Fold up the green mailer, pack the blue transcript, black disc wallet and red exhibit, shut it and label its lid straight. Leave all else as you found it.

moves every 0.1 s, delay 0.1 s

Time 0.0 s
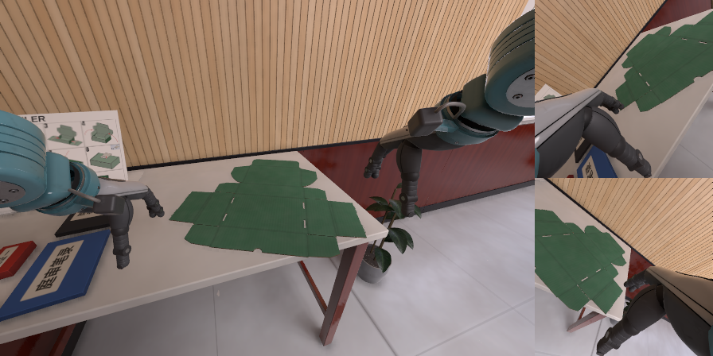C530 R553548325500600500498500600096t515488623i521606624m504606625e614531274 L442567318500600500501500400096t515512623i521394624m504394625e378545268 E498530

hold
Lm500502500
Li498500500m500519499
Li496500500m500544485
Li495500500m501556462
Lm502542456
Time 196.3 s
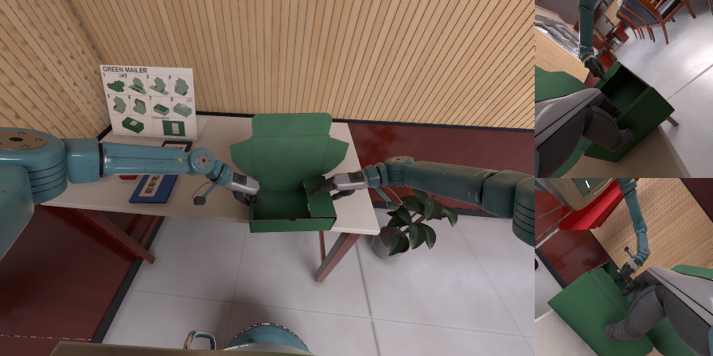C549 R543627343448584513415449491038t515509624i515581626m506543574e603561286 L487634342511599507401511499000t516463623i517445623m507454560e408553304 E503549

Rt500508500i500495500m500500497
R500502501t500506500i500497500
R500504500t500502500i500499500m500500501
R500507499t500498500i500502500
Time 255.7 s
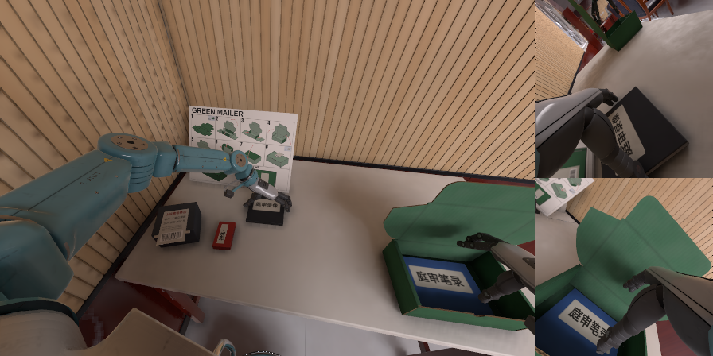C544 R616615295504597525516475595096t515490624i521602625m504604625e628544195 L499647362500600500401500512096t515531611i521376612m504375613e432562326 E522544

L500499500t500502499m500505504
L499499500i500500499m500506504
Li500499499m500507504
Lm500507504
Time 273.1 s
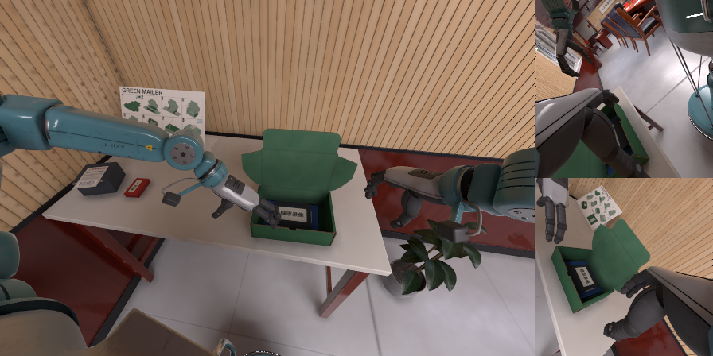C544 R559584317500599510468490594064t515508625i521585625m504588625e621523238 L483604319501600500402501520096t515529613i521378614m504377615e397532313 E522544

R457476517497489500500 L475491480e473514473
R457476517497489499500
R457477517497489499500
R457477517497490500500
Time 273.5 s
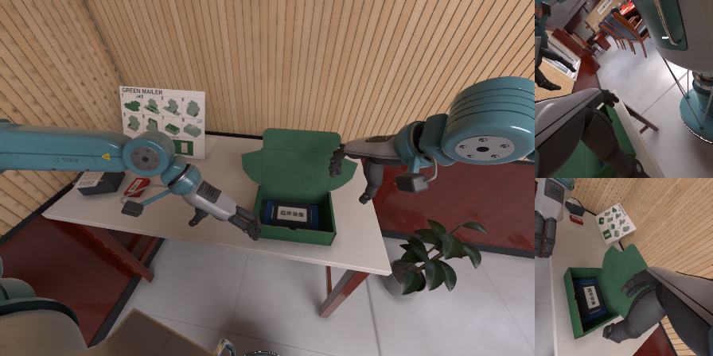C544 R540573324500600505453496588068t515506625i521588625m504589625e609515253 L475600312500600501402500521096t515529613i521378614m504377615e384537302 E522544

R456476516497490500500e466493527
R459478515497490499500e466494524
R475487510498494500500e478496514
R492496503e493499504
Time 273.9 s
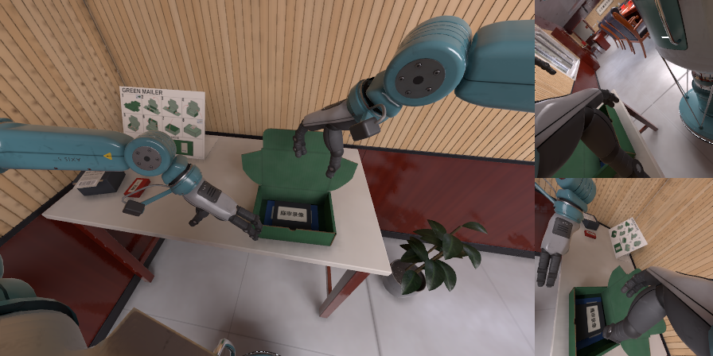C544 R522563331500600499440501580068t515506625i521588625m504589625e593511266 L475601312500600500402500521096t515529613i521378614m504377615e385537302 E522544

hold
R501500500501500500500
hold
hold
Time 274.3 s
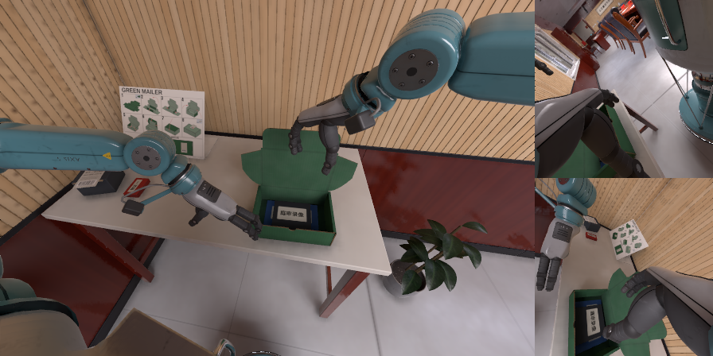C544 R522563331500600500440500580068t515506625i521588625m504589625e592511266 L475600312500600500402500521096t515529613i521378614m504377615e384537302 E522544

hold
B501501503
B505504510
B511509520
B516514531
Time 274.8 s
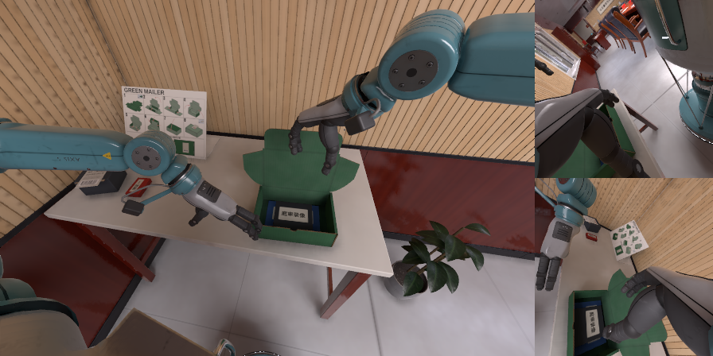C544 R522563331500600500440500580068t515506625i521588625m504589625e592511266 L474600312500600500402500521096t515529613i521378614m504377615e384537302 E522544

B521519542
B526523551
B529526558
B532529564
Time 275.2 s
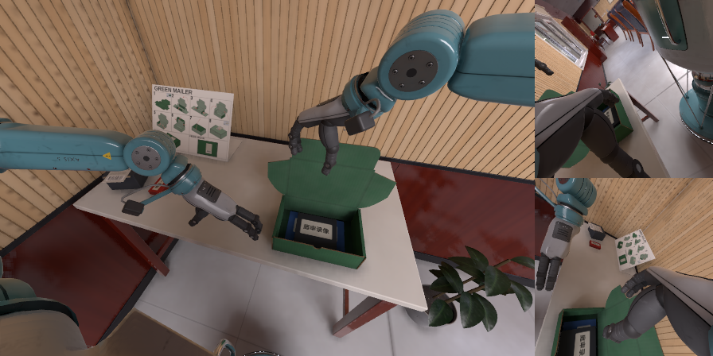C544 R522563331500600500440500580068t515506625i521588625m504589625e592511266 L474600312500600500402500521096t515529613i521378614m504377615e384537302 E522544

B534531570
B536533574
B537535576
B537535576
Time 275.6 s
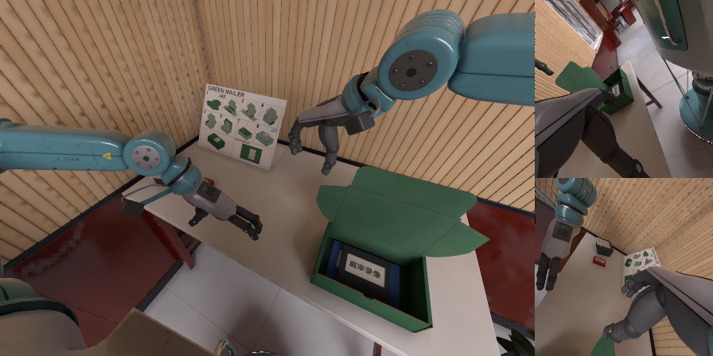C544 R522563331500600500440500580068t515506625i521588625m504589625e590511271 L474600312500600500402500521096t515529613i521378614m504377615e380537301 E522544

B536534575
B535533573
B534531569
B532529563
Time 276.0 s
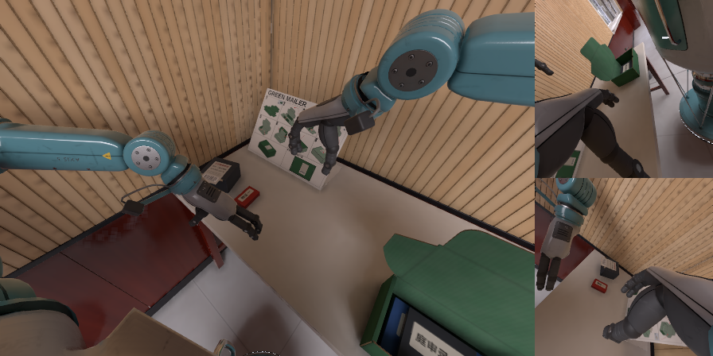C544 R522563331500600500440500580068t515506625i521588625m504589625e592511266 L475600312500600500402500521096t515529613i521378614m504377615e384537302 E522544

B528525556
B524521549
B520517540
B515513529
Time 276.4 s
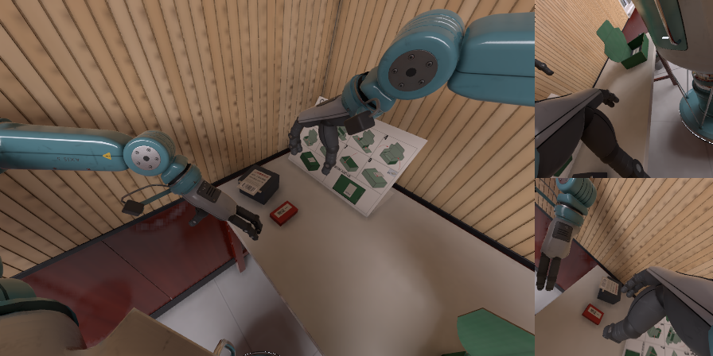C544 R522563331500600500440500580068t515506625i521588625m504589625e592511265 L475600312500600500402500521096t515529613i521378614m504377615e384537302 E522544

B509509519
B504504509
hold
hold
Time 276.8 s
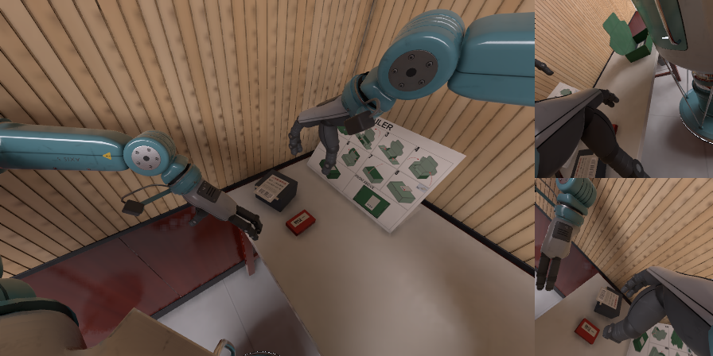C544 R522563331500600500440500580068t515506625i521588625m504589625e593511265 L475600312500600500402500521096t515529613i521378614m504377615e385537302 E522544

hold
hold
R502521505
R504542510
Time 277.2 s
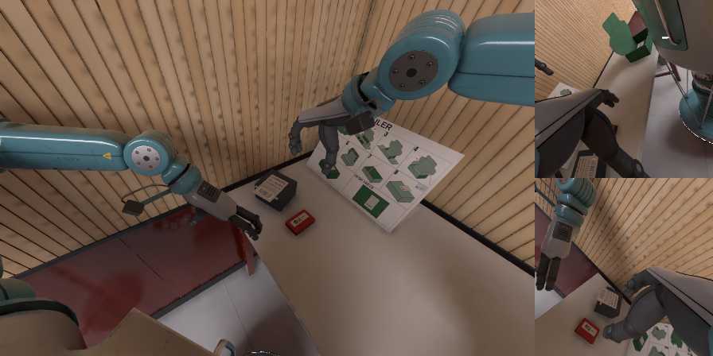C544 R522563331500600500440500580068t515506625i521588625m504589625e592511265 L475600312500600500402500521096t515529613i521378614m504377615e384537302 E522544

R505551512e498524512
R505550512e499523510
R505550511e498524509
R505550511
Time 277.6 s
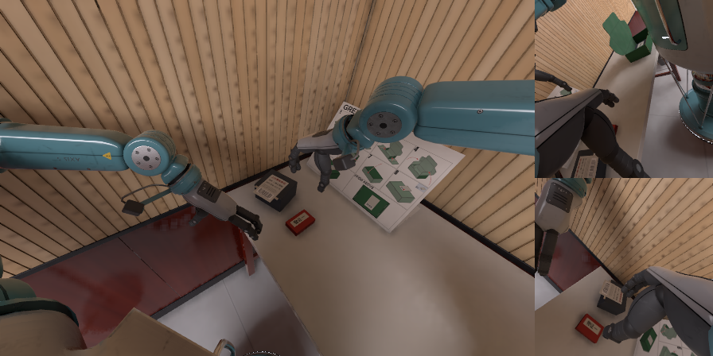C544 R524585336500600500440500580068t515506625i521588625m504589625e592523271 L475600312500600500402500521096t515529613i521378614m504377615e384537302 E522544

R505549512
R504550512
R504550511
R505550511e490531507
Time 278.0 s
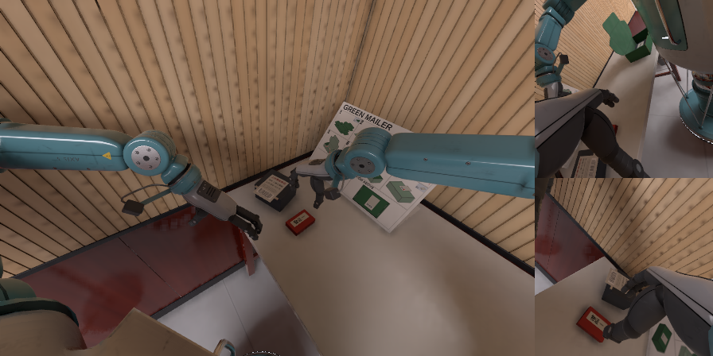C544 R526604341500600500440500580068t515506625i521588625m504589625e590534274 L475600312500600500402500521096t515529613i521378614m504377615e384537302 E522544

R505550512e488531506
R505546511e488532505
R503529507
hold
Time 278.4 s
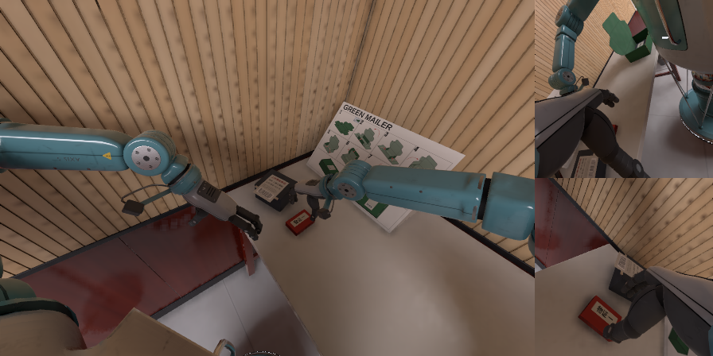C544 R528626345500600500440500580068t515506625i521588625m504589625e585548277 L475600312500600500402500521096t515529613i521378614m504377615e384537302 E522544

R500500500
hold
hold
hold
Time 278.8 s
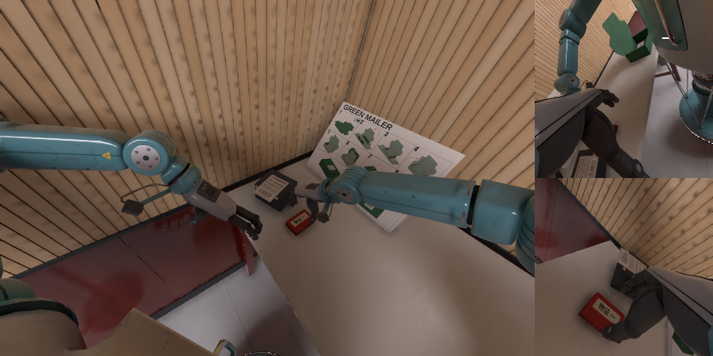C544 R528628346500600500440500580068t515506625i521588625m504589625e585550277 L475600312500600500402500521096t515529613i521378614m504377615e384537302 E522544

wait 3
R500511500
R500523499
R499528499
R500527500
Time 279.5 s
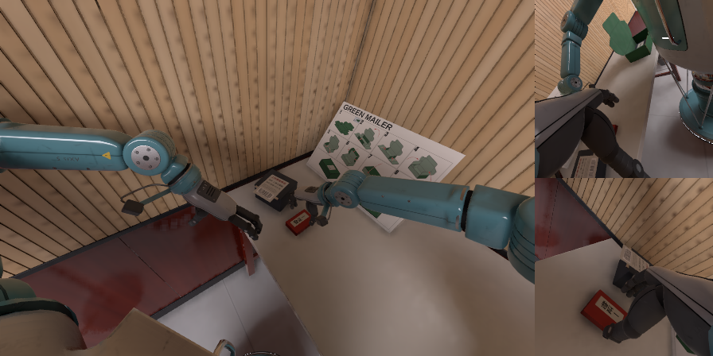C544 R528634346500600500440500580068t515506625i521588625m504589625e583555277 L475600312500600500402500521096t515529613i521378614m504377615e384537302 E522544

R500523500
R500517500
R500509500
R500503500
